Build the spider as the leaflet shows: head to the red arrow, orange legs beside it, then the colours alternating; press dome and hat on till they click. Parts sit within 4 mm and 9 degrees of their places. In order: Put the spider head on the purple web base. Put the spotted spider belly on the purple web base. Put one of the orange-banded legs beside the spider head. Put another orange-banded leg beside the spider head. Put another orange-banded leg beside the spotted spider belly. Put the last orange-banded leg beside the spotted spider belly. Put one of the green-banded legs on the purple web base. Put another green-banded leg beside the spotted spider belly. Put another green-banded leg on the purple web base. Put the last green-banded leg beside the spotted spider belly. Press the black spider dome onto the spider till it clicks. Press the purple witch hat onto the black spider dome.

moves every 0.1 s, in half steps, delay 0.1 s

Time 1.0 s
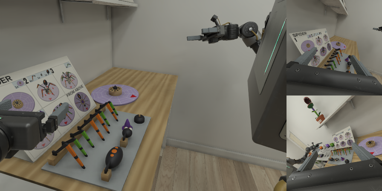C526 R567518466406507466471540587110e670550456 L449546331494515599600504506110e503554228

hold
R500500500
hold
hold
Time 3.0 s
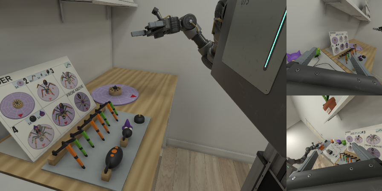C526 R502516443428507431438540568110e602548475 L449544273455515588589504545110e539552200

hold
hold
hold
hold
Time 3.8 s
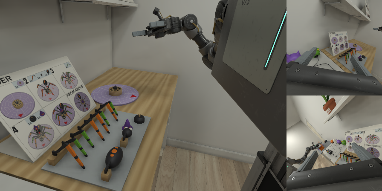C526 R502516444428507431438540568110e602548475 L449544273455515588589504545110e539552200

R484504468511488499500
R475508448516480496500
R467524427525472495500
R464542412531468494460
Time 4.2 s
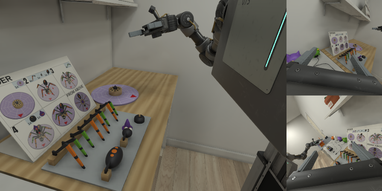C526 R498518435436516424432535564110e595542481 L449544273455515588589504545110e539552200

R467568406534466495460
R471588404534468495460
R480608408533470497460e424462520
R484618408534470499460e410496503
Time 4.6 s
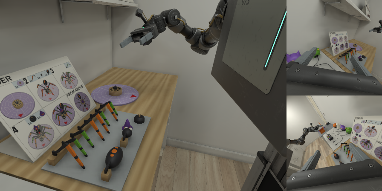C526 R492533417454535418420524555079e582530489 L449544273455515588589504545110e539552200

R487628408532470500460e401534483
R490636406533470502460
R497642403535470501470
R504642401536470503500
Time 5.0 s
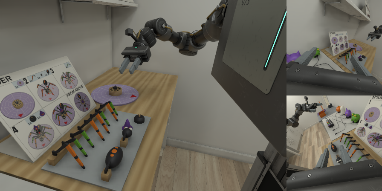C526 R490558400470552420410513543021e564538484 L449544273455515588589504545110e539552200

R508634401535472505500
R511626406533474506500e421564430
R511608422529480506500e441548441
R511592443522484506500e463540452
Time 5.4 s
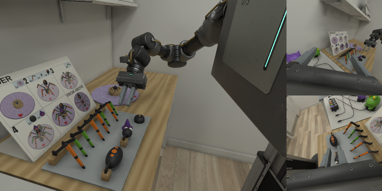C526 R491582382481567428404503528020e548551471 L449544273455515588589504545110e539552200

R507566468
R504544486505496501500
R502522499
hold
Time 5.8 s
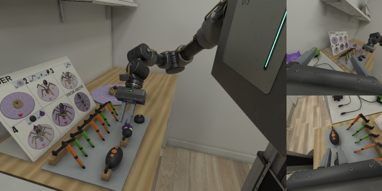C526 R492592378483571431403500524020e547556466 L449544273455515588589504545110e539552200

hold
hold
R499508498
R497520499
R497538499
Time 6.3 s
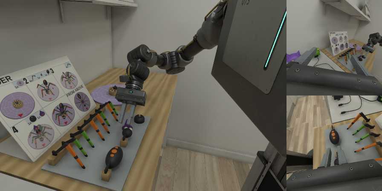C526 R492593378483571431403500524020e547556466 L449544273455515588589504545110e539552200

R498550501
R500558500
R501556502
R500546500
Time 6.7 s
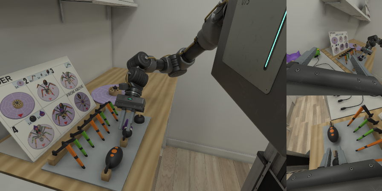C526 R492602378483571431403500524020e551560464 L449544273455515588589504545110e539552200

R500534500
R500518500
hold
hold
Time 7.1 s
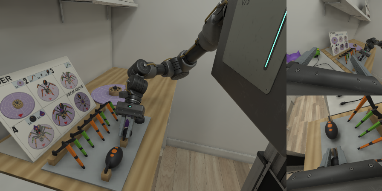C526 R492608378483571431403500524020e552562463 L449544273455515588589504545110e539552200

R500500500500500500480
hold
R500500500
hold
hold
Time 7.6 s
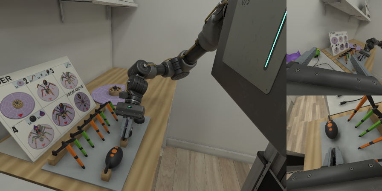C526 R492608378483571431403500524005e552562463 L449544273455515588589504545110e539552200

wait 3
R500476500
R498448501500502500500
R492410509503506501500
R482386524504514500500
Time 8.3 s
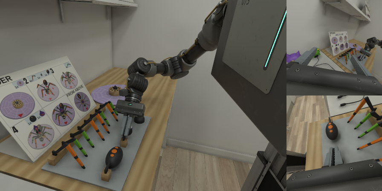C526 R492602378482571432403500525005e550559465 L449544273455515588589504545110e539552200

R457374559512534500500e457412554
R436382594517552502500e461388566
R419410629521568504500e484388569
R417442649520576507500e506412554
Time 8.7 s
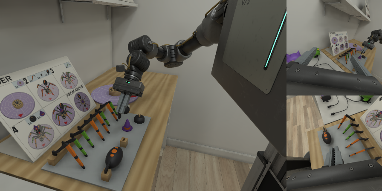C526 R483580391466576444412496547005e543540476 L449544273455515588589504545110e539552200

R424474658518578508500
R433490660516576512500
R447498661511572512500
R460500663508568514500
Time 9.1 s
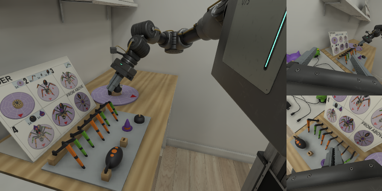C526 R470574420442578475445485582005e550531483 L449544273455515588589504545110e539552200

R473498667502564512500
R485500667498560513500e577468530
R497500668494556513500
R507504666490552510500
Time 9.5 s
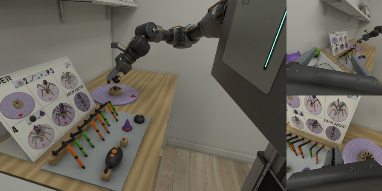C526 R465574451432573502484482597005e564525489 L449544273455515588589504545110e539552200

R519522666484548509500
R528550662482544508500
R532590641481536506500
R531616616481528504500
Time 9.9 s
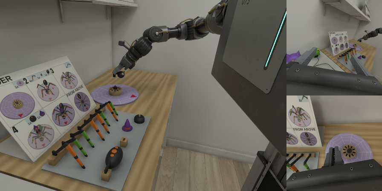C526 R469579481431570516515492599005e576514493 L449544273455515588589504545110e539552200

R524616574488516502500
R516596539494508501500
R508558509
hold
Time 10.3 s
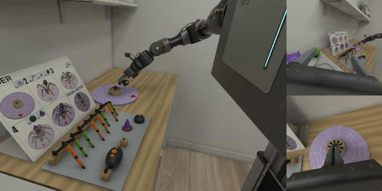C526 R472599494431570517524500597005e577523491 L449544274455515588589504545110e539552200

hold
R502500499
hold
R500504500
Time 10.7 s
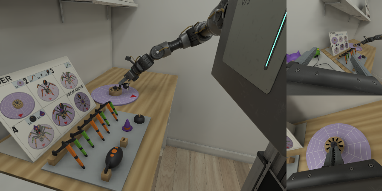C526 R473600494431570517524500597005e577523491 L449544273455515588589504545110e539552200

R497506499
R496510498
R496510498
R498512497
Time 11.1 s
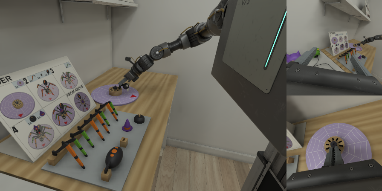C526 R472601494431570517524500597005e577525490 L449544273455515588589504545110e539552200

R499510498
R500510500
R500510500
R500510500
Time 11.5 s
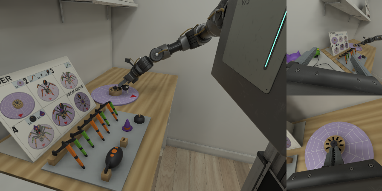C526 R472604494431570517524500597005e577527490 L449544273455515588589504545110e539552200

R500512500
R502512499
R502512499
R502510499
